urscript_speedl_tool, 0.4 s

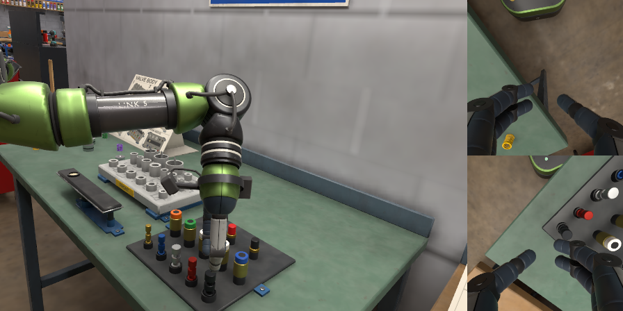R -2 319 456, 0 100 0, -8 0 100, 23, tips 0 -20 145, 12 19 146, -12 19 146. L -759 356 1040, 0 100 1, -99 0 -13, 30, tips 0 24 146, 12 -23 147, -12 -23 147. Base. Camera 440, 3 32 95, 100 -9 0

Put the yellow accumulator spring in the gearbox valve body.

speedl(in_tool([0.000, 0.004, 0.000, 0.01, 0.00, 0.00]), a=5) # right
rq_move(209) # right
set_thumb([0.000, 0.000, 0.000]) # right
set_index([0.000, 0.000, 0.000]) # right
set_middle([0.000, 0.000, 0.000]) # right
speedl(in_tool([-0.004, 0.000, 0.002, 0.00, 0.00, 0.00]), a=5) # left
rq_move(194) # left
set_thumb([0.000, 0.000, 0.000]) # left
set_index([0.000, 0.000, 0.000]) # left
set_middle([0.000, 0.000, 0.000]) # left
set_base([0.053, 0.243, -0.253])
